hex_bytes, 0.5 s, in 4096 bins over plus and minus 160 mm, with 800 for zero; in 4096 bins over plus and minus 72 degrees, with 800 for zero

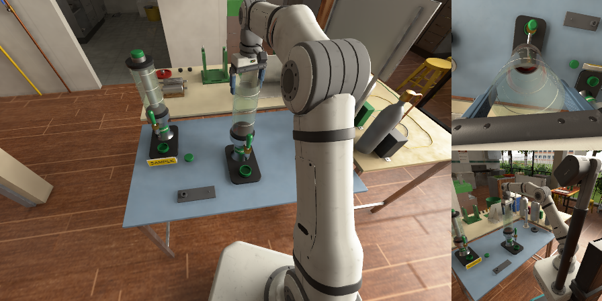R 76 379 628, -1 100 0, -92 -1 -39, 99. Base. Camera 1544, 0 76 65, 100 0 0

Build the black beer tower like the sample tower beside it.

7FF7FE8057FE7FFE67302800800800
